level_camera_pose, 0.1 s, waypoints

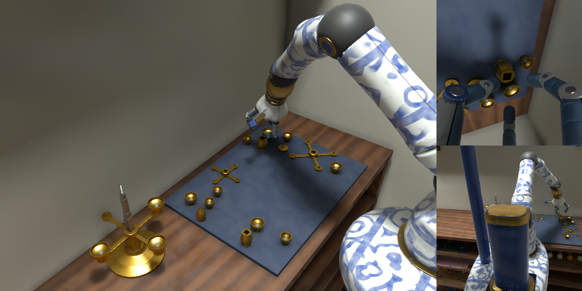R 125 701 1021, -12 92 36, -31 -38 87, 47, tips 0 -23 147, 31 18 147, -31 18 146. Base. Camera 802, -2 60 80, 100 3 0
R531675505488592536469462587047t500500500i500500500m500500500 B500500500

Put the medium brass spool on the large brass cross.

R531675505488592536469462587045t500504499
